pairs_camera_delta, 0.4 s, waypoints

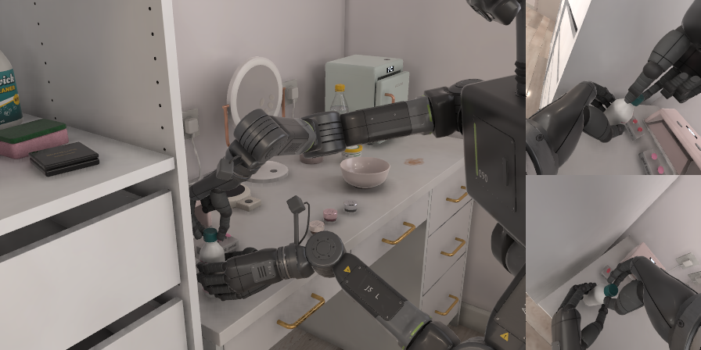R -100 107 1017, 3 93 37, -92 -12 37, 27, tips 14 24 124, 23 66 125, 6 67 125, -10 42 56, -22 42 51. L -93 169 1040, -67 6 74, 70 -28 66, 40, tips 15 -18 124, 21 -73 126, 4 -74 126, -12 -71 122, -27 -69 109. Camera 607, -3 -93 -37

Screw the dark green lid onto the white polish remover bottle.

R: position x=+0 y=+0 z=+0 rotation rx=-0.2 ry=-3.4 rz=-1.6 grip=+9 thumb thumb_x=+0 thumb_y=-3 thumb_z=+0 index index_x=+0 index_y=+6 index_z=+0 middle middle_x=+0 middle_y=+7 middle_z=+0 ring ring_x=+0 ring_y=-1 ring_z=+8 little little_x=+0 little_y=-3 little_z=+8 | L: position x=+0 y=+0 z=+0 rotation rx=-0.1 ry=+0.0 rz=+0.0 grip=-15 thumb thumb_x=+2 thumb_y=-41 thumb_z=-15 index index_x=-1 index_y=+24 index_z=-7 middle middle_x=+0 middle_y=+13 middle_z=-3 ring ring_x=+0 ring_y=+6 ring_z=-2 little little_x=+0 little_y=+0 little_z=+0
